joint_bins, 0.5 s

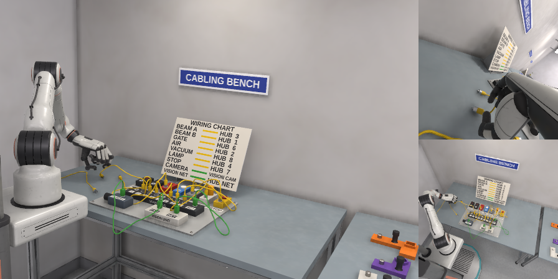R joints -43 46 88 153 -85 -28, 611 260 50, 7 -23 -97, 55 -81 23, 12, tips 24 43 154, 25 91 157, 9 62 105, -14 57 94, -30 55 85. Torso joints 573. Base. Camera -796 -1127 671, 85 48 -22, 50 -87 6

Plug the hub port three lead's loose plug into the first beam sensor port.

129 133 124 128 129 127 23 128 128 128 128 128 128 128 128 128 128 128 128 128 128 128 128 128 128 128
